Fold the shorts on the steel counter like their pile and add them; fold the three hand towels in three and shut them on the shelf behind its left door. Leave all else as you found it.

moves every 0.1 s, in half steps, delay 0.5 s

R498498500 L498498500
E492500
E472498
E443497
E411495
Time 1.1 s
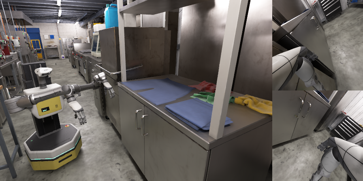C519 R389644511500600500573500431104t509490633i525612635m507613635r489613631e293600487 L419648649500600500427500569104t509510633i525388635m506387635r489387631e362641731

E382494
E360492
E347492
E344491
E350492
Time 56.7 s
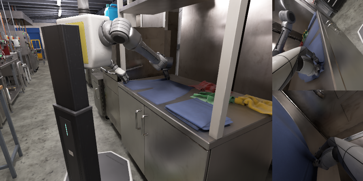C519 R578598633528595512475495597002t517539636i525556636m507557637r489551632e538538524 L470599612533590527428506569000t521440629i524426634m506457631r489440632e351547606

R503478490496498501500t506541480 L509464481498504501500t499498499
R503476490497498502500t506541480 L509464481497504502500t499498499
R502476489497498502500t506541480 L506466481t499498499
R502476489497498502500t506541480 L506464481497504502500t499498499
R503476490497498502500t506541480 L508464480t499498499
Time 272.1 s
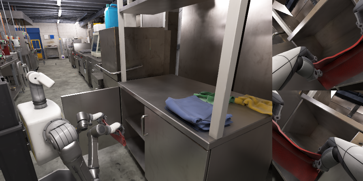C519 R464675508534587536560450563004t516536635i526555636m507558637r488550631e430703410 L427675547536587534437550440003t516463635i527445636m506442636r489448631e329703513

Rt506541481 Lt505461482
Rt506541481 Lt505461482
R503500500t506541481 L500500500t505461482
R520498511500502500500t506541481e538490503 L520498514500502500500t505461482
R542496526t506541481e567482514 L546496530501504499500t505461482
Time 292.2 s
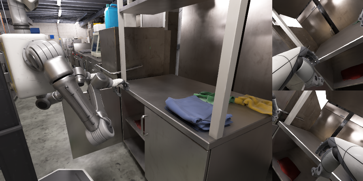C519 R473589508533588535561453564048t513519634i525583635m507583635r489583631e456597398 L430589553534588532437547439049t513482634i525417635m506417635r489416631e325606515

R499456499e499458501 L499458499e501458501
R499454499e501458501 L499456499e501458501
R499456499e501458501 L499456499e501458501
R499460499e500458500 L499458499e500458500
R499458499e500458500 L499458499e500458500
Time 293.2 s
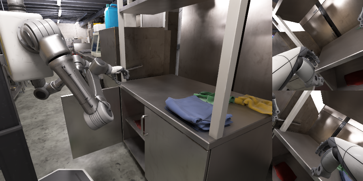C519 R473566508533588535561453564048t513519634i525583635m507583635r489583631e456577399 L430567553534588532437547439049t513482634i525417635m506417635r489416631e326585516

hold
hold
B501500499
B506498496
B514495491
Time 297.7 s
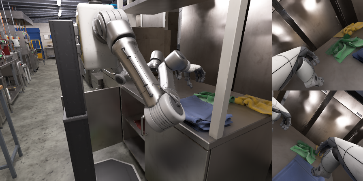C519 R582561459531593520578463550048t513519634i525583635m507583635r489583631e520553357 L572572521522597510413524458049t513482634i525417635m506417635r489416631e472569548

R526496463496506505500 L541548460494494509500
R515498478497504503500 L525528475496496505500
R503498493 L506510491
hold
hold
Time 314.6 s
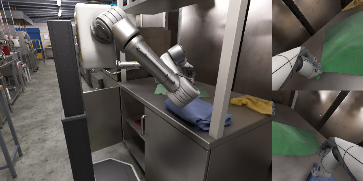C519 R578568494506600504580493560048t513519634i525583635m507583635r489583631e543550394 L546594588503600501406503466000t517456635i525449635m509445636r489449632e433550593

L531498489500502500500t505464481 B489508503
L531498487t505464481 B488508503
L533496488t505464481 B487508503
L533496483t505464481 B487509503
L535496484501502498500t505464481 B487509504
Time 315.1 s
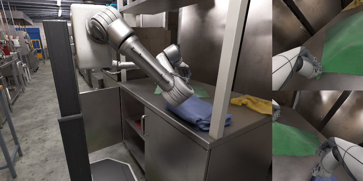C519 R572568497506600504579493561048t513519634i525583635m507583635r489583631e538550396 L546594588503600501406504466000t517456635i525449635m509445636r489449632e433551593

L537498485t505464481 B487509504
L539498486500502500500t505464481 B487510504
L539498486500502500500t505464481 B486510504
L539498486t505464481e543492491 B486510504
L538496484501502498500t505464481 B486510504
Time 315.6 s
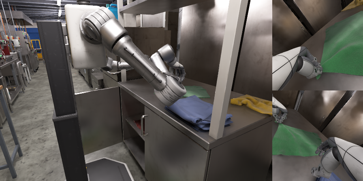C519 R564568500506600504578493562048t513519634i525583635m507583635r489583631e531550399 L546594588503600501406503466000t517456635i525449635m509445636r489449632e433552592

L539496482t505464481 B486510504
L538498484500502500500t505464481 B486509504
L537498486t505464481 B486509503
L537496486t505464481 B486509503
L536496484501502498500t505464481 B486509504
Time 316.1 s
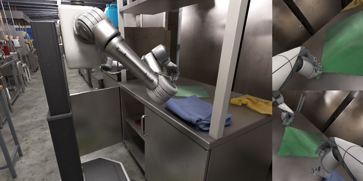C519 R554568504506600504577493563048t513519634i525583635m507583635r489583631e523550403 L546594588503600501406503466000t517456635i525449635m509445636r489449632e433551591

L535498485t505464481 B487509504
L535496487t505464481 B487509504
L535498487500502500500t505464481 B488509503
L532498489t505464481 B488508503
L530498488t505464481 B489508503
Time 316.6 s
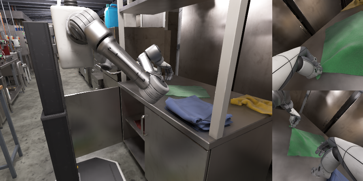C519 R545568507506600505577493564048t513519634i525583635m507583635r489583631e515550406 L547594588503600501406503466000t517456635i525449635m509445636r489449632e433550589

L528496489t505464481 B489507503
L526496488501502498500t505464481 B490507503
L523496489t505464481 B491506503
L522498491t505464481 B492506502
L520498492t505464481 B492505502
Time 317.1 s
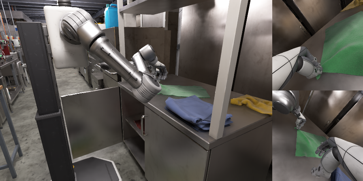C519 R536568511505600505576493565048t513519634i525583635m507583635r489583631e508550409 L547594588503600501406503467000t517456635i525449635m509445636r489449632e433548587

L517496493t505464481 B493505502
L514498494t505464481 B494504502
L512498495t505464481 B495504501
L509498495500502500500t505464481 B496503501
L507496495t505464481 B497502501
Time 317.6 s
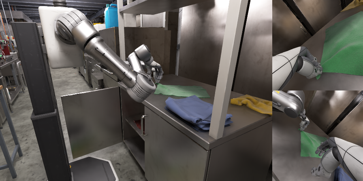C519 R529568513505600505575493566048t513519634i525583635m507583635r489583631e502550411 L546594588503600501406503466000t517456635i525449635m509445636r489449632e432546584

L504498497t505464481 B498501501
L501498498t505464481
Lt505464481
Lt505464481
Lt505464481
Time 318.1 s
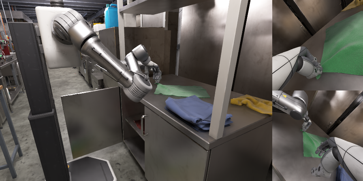C519 R525568514505600505575493566048t513519634i525583635m507583635r489583631e499550412 L546594588503600501406503467000t517456635i525449635m509445636r489449632e432544583

Lt505464481
Lt505464481
Lt505464481
Lt505464481
Lt505464481
L498498499t505464481
Lt505464481
R498496499 Lt505464481
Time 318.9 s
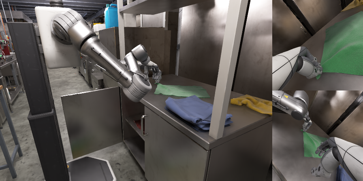C519 R525568515505600505575493566048t513519634i525583635m507583635r489583631e498550412 L546594588503600501406503467000t517456635i525449635m509445636r489449632e432544582

R498490499e501490503 Lt505464481e505492494
R498480499e501480503 L496500498t505464481e505484489
R498472499e501472503 Lt505464481e506478487
R496468498e501468503 Lt505464481e507474486
R496464498e501464503 L497498501t505464481e508470484
R497466501e501464503 L497496501t505464481e508470484
R497470501e501470503 L498496499t505464481e509474487
R498476499e501478503 Lt505464481e508480488
R498484499e501486503 L498496499t505464481
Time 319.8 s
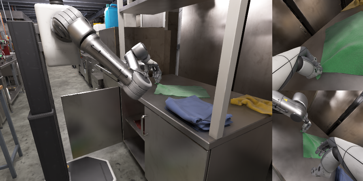C519 R525564515505600505575493566048t513519634i525583635m507583635r489583631e498547412 L546594588503600501406503467000t517456635i525449635m509445636r489449632e432541581

Lt505464481
Lt505464481
Lt505464481
Lt505464481
Lt505464481
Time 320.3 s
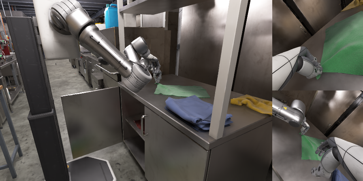C519 R525556515505600505575493566048t513519634i525583635m507583635r489583631e498539412 L546594588503600501406503467000t517456635i525449635m509445636r489449632e432535578

R500506504500506500500 L497498501500502500500t505464481
R504522513500518500500 L496498500500508500500t505464481
R509536522500528500500 L496498500500514500500t505464481
R510542525500532500500 L498498499500514500500t505464481
R509542527500532500500 L498496499500514500500t505464481
R510540525498532499500 L496496498500514500500t505464481
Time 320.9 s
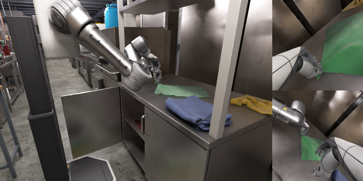C519 R525555515505600505575493566048t513519634i525583635m507583635r489583631e498538412 L546594588503600501406503467000t517456635i525449635m509445636r489449632e432534578

R511540523498532499500 L496496500500514500500t505464481
R511540523500532500500 L496498500498514499500t505464481
R512542526500532500500e485508553 L498498499498516499500t505464481
R512544526500532500500 L498498499500516500500t505464481
R513548529500532500500 L496498498500518500500t505464481
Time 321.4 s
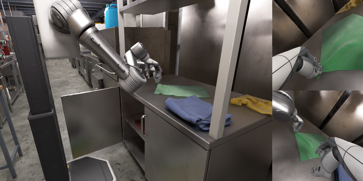C519 R528566521505600503590494544048t513519634i525583635m507583635r489583631e493544423 L546594588503600501402503478000t517456635i525449635m509446636r489449632e432533580

R513556533500532500500 L496496498500522500500t505464481
R515562537500530500500 L498496499500524500500t505464481
R514564538500530500500 L498496499500524500500t505464481
R512550530500526500500 L496498498500520500500t505464482
R504524513 Lt505464482
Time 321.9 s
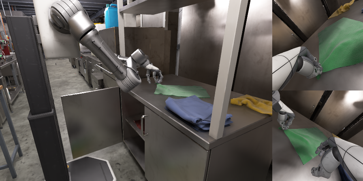C519 R532578528505600501599495515048t513519634i525583635m507583635r489583631e488548436 L546594588503600500400504492000t517456635i525449635m509446636r489449632e432531583

R500504500 Lt505464482
L498494495t505464481
Lt505464481
L499498497500502500500t505464481
Lt505464481
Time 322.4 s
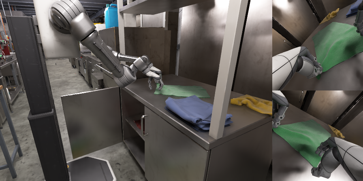C519 R535593537503600499599497489048t513519634i525583635m507583635r489583631e481548454 L546594589504600500401504512000t517456635i525449635m509446636r489449632e433527587

R500498500 L496498498500500500500t505464481
R500498500 L497496496t505464481
L497496496t505464481
Lt505464481
Lt505464481
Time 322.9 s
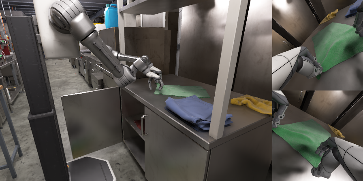C519 R535593537504600499599496489048t513519634i525583635m507583635r489583631e481548455 L546594588504600500401504513000t517456635i525449635m509446636r489449632e433526587

Lt505464481
R499504497502502501500 Lt505464481
R499510497 Lt505464481
R497514496e505496503 Lt505464481
R497514496 Lt505464481
R500512496 Lt505464481
R499512497 Lt505464481
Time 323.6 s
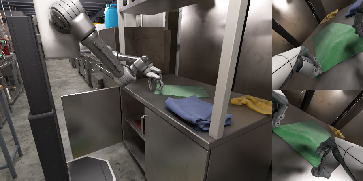C519 R536594537504600500599496489048t513519634i525583635m507583635r489583631e481548455 L546594588504600499401504513000t517456635i525449635m509446636r489449632e433526587

R499508497 Lt505464481
Lt505464481
Lt505464481
Lt505464481
Lt505464481
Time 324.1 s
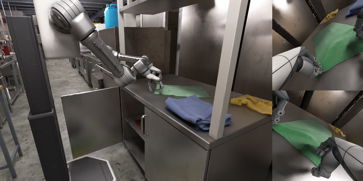C519 R536598537503600500599497489048t513519634i525583635m507583635r489583631e481548455 L546594588504600500401504513000t517456635i525449635m509446636r489449632e433526587

Lt505464481
R497496496 Lt505464481
Lt505464481
Lt505464481
Lt505464481
Lt505464481
R499498497 Lt505464481
R499500497 Lt505464481
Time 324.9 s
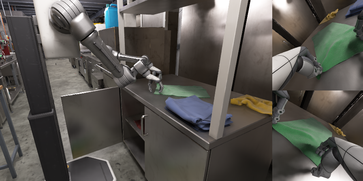C519 R535598537503600500599497489048t513519634i525583635m507583635r489583631e480548455 L546594588504600500401504513000t517456635i525449635m509446636r489449632e433526587

R499502497 Lt505464481
R497502496 Lt505464481
R497502496 Lt505464481
R499504497 Lt505464481
R498504499 Lt505464481
R499504497 Lt505464481
R499504497 Lt505464481
Rt500500501i500500501 Lt505464481
Rm500500501 Lt505464481
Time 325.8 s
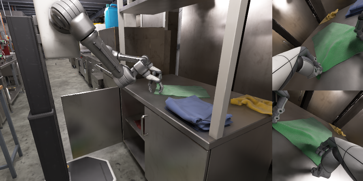C519 R535599537503600500599497489048t513519634i525583635m507583635r489583631e480548454 L546594588504600500401504513000t517456635i525449635m509446636r489449632e433526587

Lt505464481
Lt505464481
Rt500499500 Lt505464481
Rt501504500i500496500m500497500r500497500 Lt505464481
Rt501506500i500494500m500495500r500495500 Lt505464481
R497504496i500493500m500495500r500495500 Lt505464481
Rt501506500i500493500m500495500r500495500 Lt505464481
R499502497t501506500i500493500m500495500r500495500 Lt505464481
Ri500493499m500495500r500495500 Lt505464481
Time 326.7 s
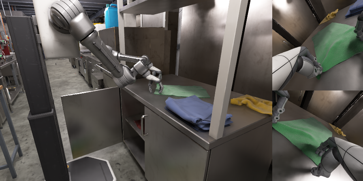C519 R536599537504600500599496489047t513519634i525582636m506583635r489583631e480548455 L546594588504600500401504513000t517456635i525449635m509446636r489449632e433526587

Rt501505499i500493499m500495500r500495500 Lt505464481
Rt501505499i500494499m500495500r500495500 Lt505464481
R497504496t501505500i500495500m500496500r500495500 Lt505464481
Ri500496500m500496500r500495500 Lt505464481
Rt500503500i500496500m500496500r500495500 Lt505464481
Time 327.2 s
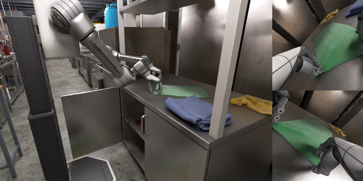C519 R536599537504600500599496489031t515527635i525573636m506574635r489575631e480548455 L546594588504600500401504513000t517456635i525449635m509446636r489449632e433526587

Rt501504500i500495500m500496500r500495500 Lt505464481
Rt501505500i500495500m500496501r500495500 Lt505464481
Ri500495500m500496501r500495500 Lt505464481
Rt501504500i500495500m500496500r500495500 Lt505464481
Rt501504500i500495500m500495500r500495500 Lt505464481
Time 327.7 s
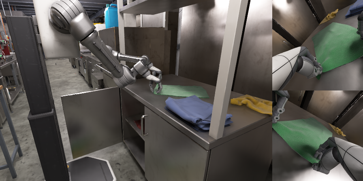C519 R536599537504600500599496489017t516533634i525565635m506567635r489567631e480548455 L546594588504600500401504513000t517456635i525449635m509446636r489449632e433526587

R496504498t501505500i500494500m500495500r500495500 Lt505464481
Rt501506500i500494499m500495500r500495500 Lt505464481
Rt500503499i500498499m500495500r500495500 Lt505464481
R497504496t501505499i499498499m500499500 Lt505464481
R497504496t502518495i498491497m499496498 Lt505464481
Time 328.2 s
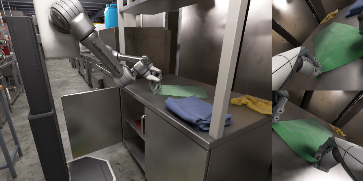C519 R536599537504600500599496489006t516538635i525558636m507561635r489559631e480548455 L546594588504600500401504513000t517456635i525449635m509446636r489449632e433526587

Rt504531488i497486494m499493496 Lt505464481
Rt505541481i495480490m499489494 Lt505464481
Rt505540481 Lt505464481
R499502497t505539481 Lt505464481
Rt505538481 Lt505464481
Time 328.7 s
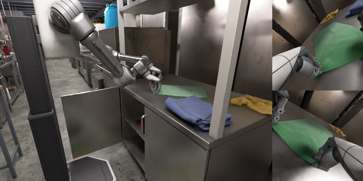C519 R536599537504600500599496489003t516537636i525553635m507557636r489552632e480548455 L546594588504600500401504513000t517456635i525449635m509446636r489449632e433526587

R499504497t505538481 Lt505464481
Rt505538481 Lt505464481
Rt505538481 Lt505464481
Rt505538481 Lt505464481
Rt505538481 Lt505464481
Rt505538481 Lt505464481
Rt505538481 Lt505464481
R497502496t505538481 Lt505464481
Rt505538481 Lt505464481
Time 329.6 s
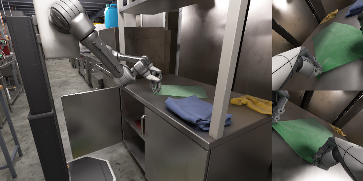C519 R535599537503600500599497489000t517541635i525554636m506557635r489552632e480548455 L546594588504600500401504513000t517456635i525449635m509446636r489449632e433526587

Rt505538481 Lt505464481
R499504497t505538481 Lt505464481
Rt505538481 Lt505464481
Rt505538481 Lt505464481
Rt505538481 Lt505464481
Rt505538481 Lt505464481
Rt505538481 Lt505464481
Rt505538481 Lt505464481
Rt505538481 Lt505464481
Rt505538481 Lt505464481
R498492495499498502500t505538481 L492494498500502500500t505464481
R496470489499494502500t505538481 L483484498500506500500t505464481
R494454486500488500500t505537481 L472476497500506500500t505464481
R493450483500484500500t505537481 L462470495t505464481
R492456480499480502500t505537481 L458468490499496502500t505464481
R493462479499478502500t505537482 L455470487498488504500t505464481
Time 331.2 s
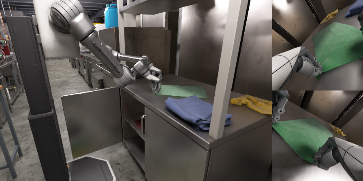C519 R535599537504600500599497489000t517541635i525554636m506557635r489552632e480548455 L546594588504600500401504513000t517456635i525449635m509446636r489449632e433526587

R495466479499478502500t505537482i494479490 L452470485500484504500t505464481
R496468478499478502500t505537482e523492462 L452468485501484503500t505464481e462508519
R492470476499478502500t505537482 L453470481499484502500t505464481
R488476474501480503500t505538482 L453478474499484502500t505464481
R487482471501482503500t505538481m500489494 L453482468501484503500t505464481
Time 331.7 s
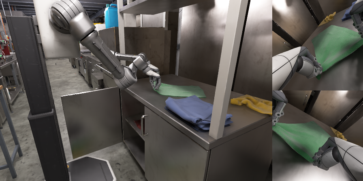C519 R534589534503600500600497501000t517541635i525554636m506557635r489551632e483549448 L539588588504600500401504514000t517456635i525449635m509446636r489449632e425527593

R487484469499482502500t505538481 L453484468501484503500t505464481
R488484470499484502500t505538481 L453484468499482502500t505464481
R487484471499484502500t505538481 L453486468499482502500t505464481
R486484470499484502500t505538481 L454486466501484503500t505464481
R486484470499482502500t505538481 L454486466501484503500t505464481
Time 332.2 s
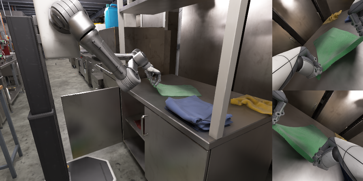C519 R532581528502600500598499521000t517541635i526554636m506557635r489551632e487548437 L526581583502600500400502499000t517456635i525449635m509446636r489449632e412531598

R483486471501484503500t505538481 L454488466501484503500t505464481
R481492470499486502500t505537481 L453492463501486503500t505464481
R479496471500488500500t505537481e504494464 L453496463501488503500t505464481
R478494473500488500500t505537481 L453498463499488502500t505464481
R476494472500486500500t505537481 L453496463499486502500t505464481e485518486
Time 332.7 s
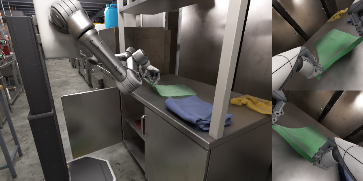C519 R529577521500600499593500536000t517541635i526554636m507556635r489551632e489548426 L514576574502600500401502484000t517456635i525449635m509446636r489449632e403538596

R476496472499486502500t505537481 L453496463501486503500t505464481
R474498471499490502500t505537481 L453498463501490503500t505464481
R470496471500492500500t505537481 L453498465499492502500t505464481
R460498473t505537481 L450498471t505464481
R452498476t505537481 L450498475t505464481
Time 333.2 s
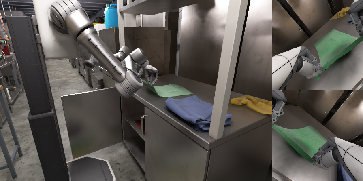C519 R524575514500600500588500548000t517541635i526554636m507556635r489551632e489547416 L502574565501600500404501471000t517456635i525449635m509446636r489449632e397544591

R447500476t505537482 L450500479502500501500t505464481
R447498476t505537481 L450500479502502501500t505464481
R456498480499502502500t505537481 L460498482t505464481
R479498489t505537481 L479498489t505464481
Rt505537481 Lt505464481
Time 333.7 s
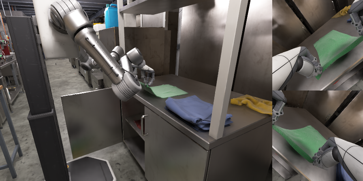C519 R516574507500600500583500556000t517542635i526554636m507556635r489551632e486548407 L489574556500600499407500462000t517456635i525449635m509446636r489449632e390550587

R500500500t505537481 Lt505464481
Rt505537481e506494496 L499500502t505464481
Rt505537481 Lt505464481
Rt505537481 L496498498t505464481
Rt505537481 Lt505464481
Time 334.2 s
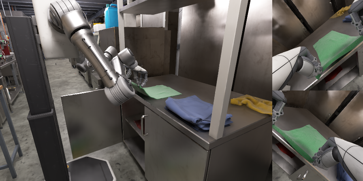C519 R504574501500600500584500555000t517541635i526554636m507556635r489551632e480551404 L478574551501600500407501463000t517456635i525449635m509446636r489449632e383552585

Rt505537481 Lt505464481
Rt505537481 Lt505464481
Rt505537482 Lt505464481
R499498497t505537482 Lt505464481
Rt505537481 Lt505464481
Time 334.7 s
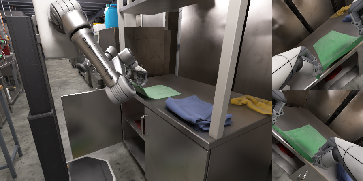C519 R504574502499600499584501555000t517542635i526554636m507556635r489551632e481551404 L478574551500600500407500463000t517456635i525449635m509446636r489449632e383552585

Rt505537481 Lt505464481
Rt505537481 Lt505464481
Rt505537481 Lt505464481
Rt505537482 Lt505464481
Rt505537482 Lt505464481
Rt505537481 Lt505464481
Rt505537481 Lt505464481
Rt505537481 Lt505464481
Rt505537482 Lt505464481
Rt505537482 Lt505464481
Rt505537481 Lt505464481
Rt505537481 Lt505464481
Rt505537481 Lt505464481
Rt505537482 Lt505464481
Rt505537482 Lt505464481
Rt505537481 Lt505464481
Rt505537481 Lt505464481
Rt505537481 Lt505464481
Rt505537482 Lt505464481
Rt505537482 Lt505464481
Rt505537481 Lt505464481
Rt505537481 Lt505464481
Rt505537481 Lt505464481
Rt505537482 Lt505464481
Rt505537482 Lt505464481
Rt505537482 Lt505464481
Rt505537482 Lt505464481
Rt505537481 Lt505464481
Rt505537481 Lt505464481
Rt505537481 Lt505464481
Rt505537482 Lt505464481
Rt505537482 Lt505464481
Rt505537482 Lt505464481
Rt505537482 Lt505464481
Rt505537482 Lt505464481
Rt505537481 Lt505464481
Rt505537481 Lt505464481
Rt505537481 Lt505464481
Rt505537482m499489495 Lt505464481
Rt505537482 Lt505464481
Rt505537481 Lt505464481
Rt505537481 Lt505464481
Rt505537481 Lt505464481
Rt505537481 Lt505464481
Rt505537481 Lt505464481
Rt505537481 Lt505464481
Rt505537481 Lt505464481
Rt505537481 Lt505464481
Rt505537481 Lt505464481
Rt505537481 Lt505464481
Rt505537481 Lt505464481
Rt505537481 Lt505464481
Rt505537481 Lt505464481
Rt505537481 Lt505464481
Rt505537481 Lt505464481
Rt505537481 Lt505464481
Rt505537481 Lt505464481
Rt505537481 Lt505464481
Rt505537481 Lt505464481
Rt505537481 Lt505464481
Rt505537481m499488494 Lt505464481
Rt505537481 Lt505464481
Rt505537481 Lt505464481
Rt505537481 Lt505464481
Rt505537481 Lt505464481
Rt505537481 Lt505464481
Rt505537481 Lt505464481
Rt505537481 Lt505464481
Rt505537481 Lt505464481
Rt505537481 Lt505464481
Rt505537481 Lt505464481
Rt505537481 Lt505464481
Rt505537481 Lt505464481
Rt505537481 Lt505464481
Rt505537481 Lt505464481
Rt505537481 Lt505464481
Rt505537481 Lt505464481
Rt505537481 Lt505464481
R497498496t505537481 L496498498t505464481
R487496485t505537481 L487498485t505464481e502500501
R479494471501500498500t505537481 L479496471500502500500t505464481e498504495
R474494462t505537481 L475494465t505464481
R474494462t505537481 L475496465500502500500t505464481
R473494469500502500500t505537481 L470496470t505464481
R470494476t505537481 L467494477t505464481
